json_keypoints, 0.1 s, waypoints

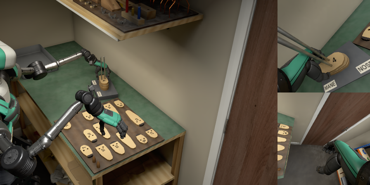R 524 -362 348, 1 0 -100, 98 -21 1, 61, tips 15 9 124, 21 85 126, 4 85 125, -12 86 122, -28 88 109. L 632 517 89, 3 0 -100, -100 -4 -3, 46, tips 15 -13 124, 24 -76 126, 6 -73 126, -11 -42 56, -22 -42 51. Base. Camera 329 -1376 1248, 24 80 -56, 96 -27 3
{"right": {"points": [522.7, -361.7, 468.1, 484.0, -352.9, 347.8, 563.5, -370.2, 348.4], "thumb": [15.1, 8.5, 124.4], "index": [20.9, 84.7, 125.8], "middle": [4.1, 85.1, 125.4], "ring": [-12.4, 86.3, 121.7], "little": [-27.5, 87.9, 109.1]}, "left": {"points": [628.7, 516.8, 209.4, 598.9, 515.3, 88.6, 664.6, 518.2, 90.2], "thumb": [15.0, -13.3, 124.2], "index": [23.5, -75.6, 125.7], "middle": [6.3, -72.6, 125.6], "ring": [-10.5, -42.5, 56.1], "little": [-22.0, -41.5, 51.0]}, "base": [0.0, 0.0, 0.000]}

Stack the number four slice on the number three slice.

{"right": {"points": [522.4, -362.3, 468.5, 483.4, -353.3, 348.3, 562.8, -370.1, 348.7], "thumb": [14.7, 7.8, 124.2], "index": [20.9, 84.9, 125.8], "middle": [4.1, 85.3, 125.4], "ring": [-12.4, 86.1, 121.7], "little": [-27.6, 88.2, 109.4]}, "left": {"points": [628.6, 516.8, 203.7, 605.8, 515.8, 83.0, 657.7, 518.1, 84.4], "thumb": [16.0, -31.6, 121.3], "index": [22.6, -65.4, 123.4], "middle": [6.0, -63.3, 122.4], "ring": [-9.8, -41.9, 56.3], "little": [-21.6, -41.5, 50.9]}, "base": [-0.1, 0.0, 0.000]}
